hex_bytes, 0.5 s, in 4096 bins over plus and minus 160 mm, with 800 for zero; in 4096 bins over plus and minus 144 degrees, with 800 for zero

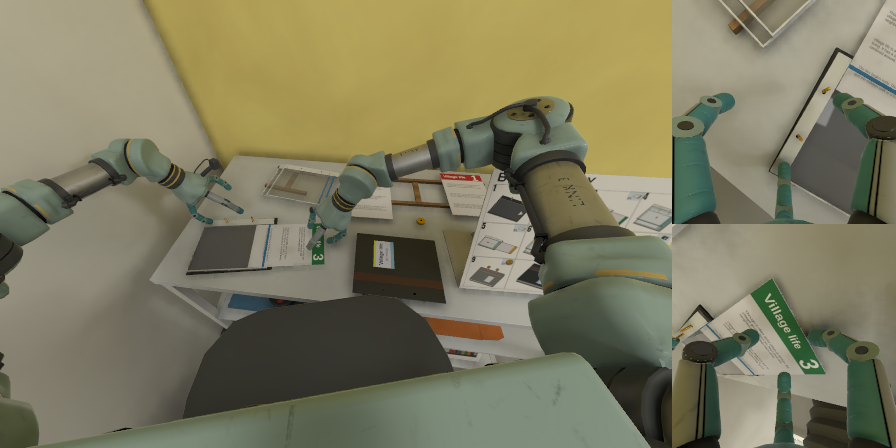R -52 523 374, -45 89 -2, 49 22 -84, 64, tips 0 -40 147, 34 20 147, -35 20 146. L -340 500 474, 38 89 25, 84 -23 -49, 120, tips 0 68 147, 59 -34 146, -59 -34 147. Base. Head -8 51. Camera 1337, 0 78 63, 100 0 0

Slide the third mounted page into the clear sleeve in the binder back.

70677C8768008008008B98008008008008008008008008007F37FE81F800800800270800800800800800800800800800800800800800800
